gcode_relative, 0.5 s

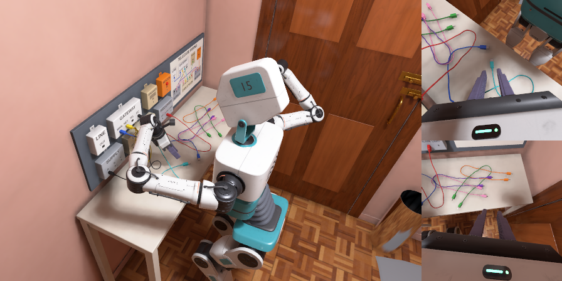R 202 -529 229, 48 -12 -87, -26 -97 -1, 31. L 405 -24 100, -31 -35 -88, -76 66 0, 31. Base. Camera -147 877 1117, 29 -70 -66, -90 -43 6

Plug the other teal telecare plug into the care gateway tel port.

T2 G91 G1 X-22.6 Y-25.5 Z-31.0 A0.0 B0.0 C-2.1 S30.8
